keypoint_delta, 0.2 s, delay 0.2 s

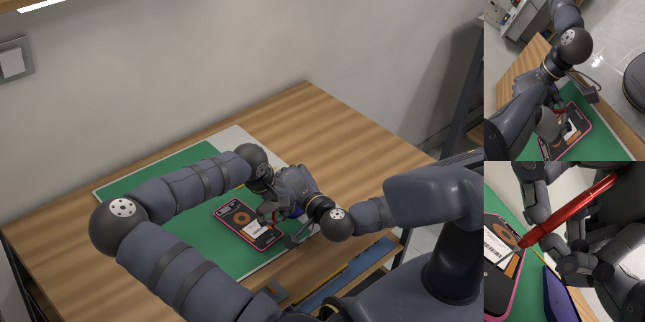R 108 961 1012, -26 64 73, -52 -72 45, 0, tips 35 65 102, 21 42 64, 5 40 64, -10 38 59, -22 38 55. L 88 946 866, -19 98 -6, -81 -19 -55, 0, tips 17 -36 107, 19 -57 108, 6 -45 63, -10 -43 56, -22 -42 51. Base. Camera 1796, 2 66 75, 100 -2 0

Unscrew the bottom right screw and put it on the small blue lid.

R500500500t500500500i500500501m500500500r500500500l500500500 L502500491495500530501500514t500494497i501504498m500500500r500500499l500500500
